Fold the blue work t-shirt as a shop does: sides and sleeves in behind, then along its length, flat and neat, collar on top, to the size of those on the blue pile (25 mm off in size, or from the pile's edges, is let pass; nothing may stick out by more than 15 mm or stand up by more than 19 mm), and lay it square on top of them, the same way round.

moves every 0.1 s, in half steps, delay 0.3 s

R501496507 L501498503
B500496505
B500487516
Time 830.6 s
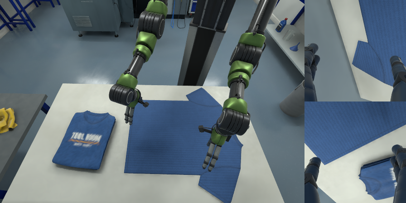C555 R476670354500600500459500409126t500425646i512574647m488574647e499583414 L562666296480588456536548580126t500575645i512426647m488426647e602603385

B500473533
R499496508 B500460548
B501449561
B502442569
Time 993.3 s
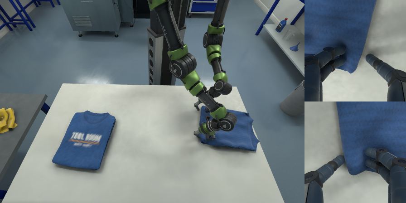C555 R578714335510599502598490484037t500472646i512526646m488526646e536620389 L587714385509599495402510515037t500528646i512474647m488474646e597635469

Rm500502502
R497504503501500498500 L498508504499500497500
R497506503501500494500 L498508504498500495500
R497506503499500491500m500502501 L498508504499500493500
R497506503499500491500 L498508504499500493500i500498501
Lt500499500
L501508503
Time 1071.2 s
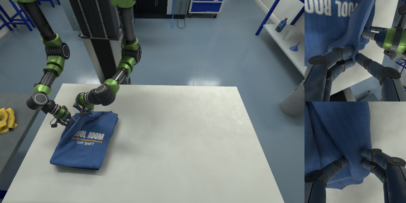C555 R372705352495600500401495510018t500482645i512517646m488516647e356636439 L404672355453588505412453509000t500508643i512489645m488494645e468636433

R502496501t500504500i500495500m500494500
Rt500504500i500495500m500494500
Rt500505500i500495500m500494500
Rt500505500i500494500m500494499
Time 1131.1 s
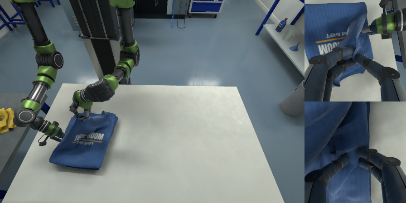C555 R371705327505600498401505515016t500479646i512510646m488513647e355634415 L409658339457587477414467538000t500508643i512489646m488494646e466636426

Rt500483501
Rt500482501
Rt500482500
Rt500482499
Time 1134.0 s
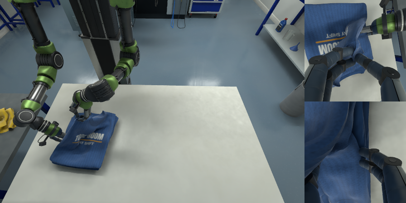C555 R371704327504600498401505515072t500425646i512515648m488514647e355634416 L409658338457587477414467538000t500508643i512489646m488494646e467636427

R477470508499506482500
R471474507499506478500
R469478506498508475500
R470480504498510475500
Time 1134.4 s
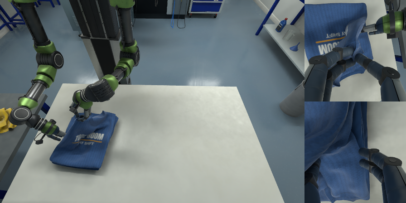C555 R370700328508600498402508516072t500425646i512515648m488514647e355634417 L409658339457587477414467538000t500508643i512489646m488494646e467636427

R471482501498512475500
R475484498498512475500
R478486495499510478500
R482490497499508482500
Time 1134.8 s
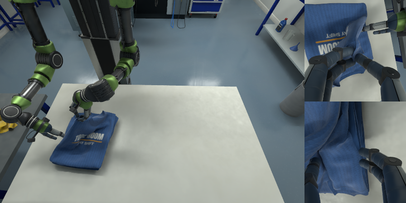C555 R365696328521598496404521520072t500425646i512515648m488514647e353634418 L409658339457587477414467538000t500508643i512489646m488494646e467636427

R488494497498506488500
hold
hold
hold
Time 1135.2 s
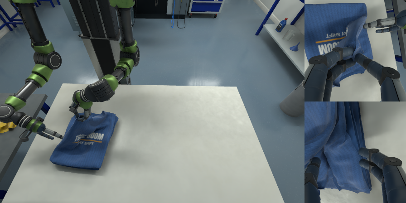C555 R362694327532595494409532525072t500425646i512515648m488514647e351634418 L409658339457587477414467538000t500508643i512489646m488494646e467636427

hold
R499498502501504498500t500508500i500518499m500519500
R497498501503506497500t500512500
R491498501508514492500
R489500500511520490500t500510499m500507499
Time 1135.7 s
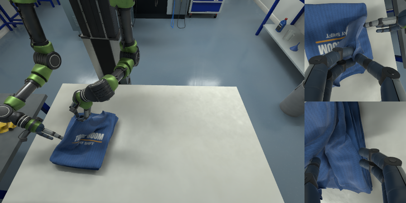C555 R362694327534594493410534526072t500425646i512515648m488514647e351634418 L409658339457587477414467538000t500508643i512489646m488494646e467636427

R485500500514528487500t500510499
R483500499515532485500t500511500
R480500500518534484500t500512500
R482500501519536482500t500512500
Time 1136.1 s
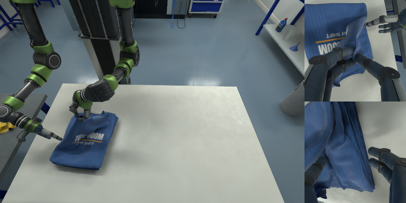C555 R361694327537593494413536534076t500439646i512532647m488532647e351634417 L409658339457587477414467538000t500508643i512489646m488494646e467636427

R485500500519536482500t500511500
R485500500519536482500t500512500
R489500500519536482500t500501500
R488502502518536484500t500504499i500496499m500496499
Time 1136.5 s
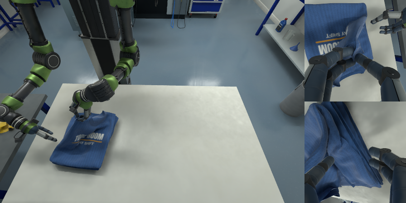C555 R358694327544590496425539553062t500454646i512533647m488533646e350634418 L409658339457587477414467538000t500508643i512489646m488494646e467636427

R493502501521536483500t500503500i500501500m500501500
R495504502522534484500t500505500i500501500m500501500
R497504501525532482500t500505500
R497506501525532482500t500505499i500496499m500496499
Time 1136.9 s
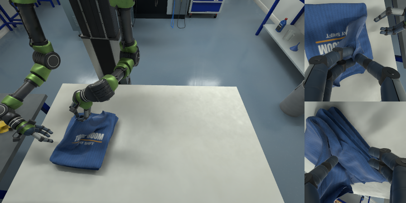C555 R356694326552586496440539570054t500460645i512531647m488531646e349634419 L409658339457587477414467538000t500508643i512489646m488494646e467636427

R497508501527530483500t500502500i500501500m500501500
R497510501528530481500i500501500
R497514501528530481500m500502501
R497514501528530481500
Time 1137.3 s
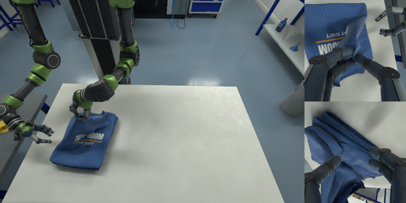C555 R356695326559581497458534584048t500466645i512531646m488531646e349634419 L409658339457587477414467538000t500508643i512489646m488494646e467636427

R498516504528530481500
R499518502527530483500
R499518502524528484500
R499516502522524485500
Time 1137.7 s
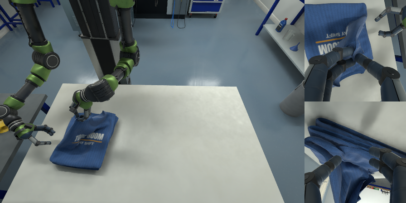C555 R355697326566575499475524594050t500466645i512533647m488533647e348634419 L409658338457587477414467538000t500508643i512489646m488494646e467636427

R499512502518518488500
R499508502513514490500
hold
hold
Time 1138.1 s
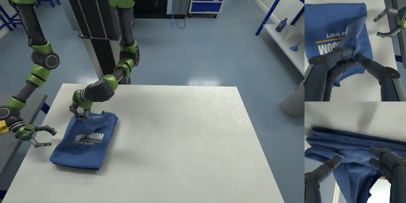C555 R355700326573569498491512599050t500466645i512533647m488533647e348634418 L409658339457587477414467538000t500508643i512489646m488494646e467636427

hold
hold
R503498499501500503500t500508500i500492500m500491500
R507494494t500512500i500488500m500488500
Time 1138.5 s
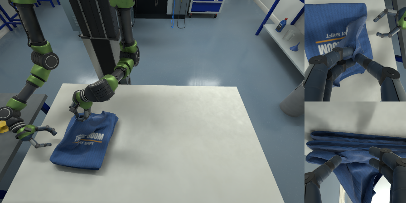C555 R355701326575566498496508600050t500466645i512533647m488533647e348634418 L409658339457587477414467538000t500508643i512489646m488494646e467636427

R513490486503498503500t500512500i500488500m500488500
R517484477503498503500t500512500i500488500m500489500
R524482469505498504500t500504499i500497499m500496499
R531480463507498505500t500502500i500497500m500497500
R537482464508498506500t500503499i500497499m500497499
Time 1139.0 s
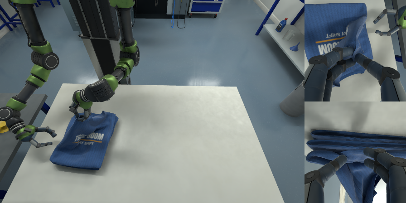C555 R356700325574567499495507600028t500477645i512522647m488522647e348634418 L409658339457587477414467538000t500508643i512489646m488494646e467636427

R541484465508498506500t500510497i500492498m500492498
R546490470508498508500t500501500i500499500m500499500
R550494474509498508500t500505499i500496499m500495499
R554498480510498511500t500496502i500503501m500502501
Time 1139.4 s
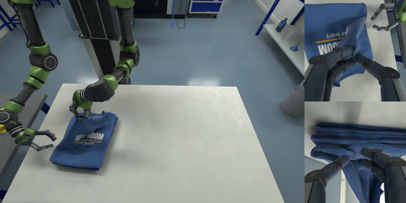C555 R360698320572569502494503600018t500482645i512517646m488517646e348633414 L409658338457587477414467538000t500508643i512489646m488494646e467636427

R557502483510500513500t500503499i500498499m500497499
R550510491508500512500t500497501i500501501m500502501
R537518494507500509500i500501501
R522526499
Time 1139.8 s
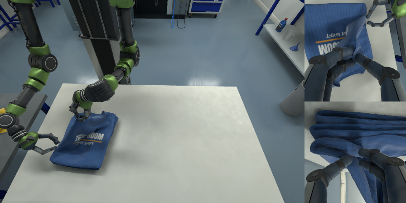C555 R368697315569573507493498600012t500485644i512515646m488514646e349632410 L409658339457587477414467538000t500508643i512489646m488494646e467636427

R511534500t500499501
R504530500
R502524501
R499514502
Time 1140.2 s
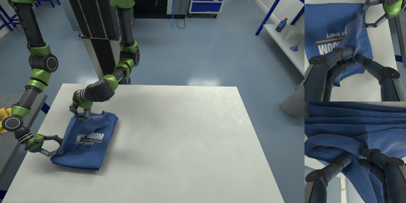C555 R374700314565576510493494600015t500484645i512516646m488515646e351632408 L409658339457587477414467538000t500508643i512489646m488494646e467636427

R497508503
R494506504
R489504504
R486504503t500499500
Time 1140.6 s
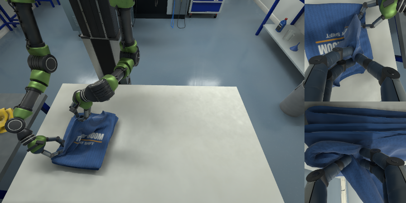C555 R374704314565575509493494600014t500484645i512516646m488515646e351631407 L409658339457587477414467538000t500507643i512489646m488494646e467636427

R483504504
R483504504t500498500
R483504504
R485504504t500498501i500499501
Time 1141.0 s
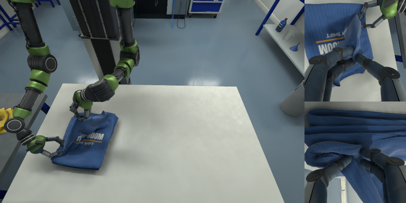C555 R373704314565575509493494600014t500484645i512516646m488515646e351631406 L409658339457587477414467538000t500507643i512489646m488494646e467636427

Rt500499501
R492502503i500500501
hold
hold
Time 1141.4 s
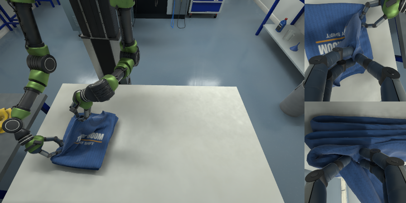C555 R370704314565575509493494600016t500482646i512515647m488515646e350631406 L409658339457587477414467538000t500507643i512489646m488494646e467636427

hold
R497496503t500501500
R496490505498500499500
R492476508497500497500i500501500
R491466511496500494500
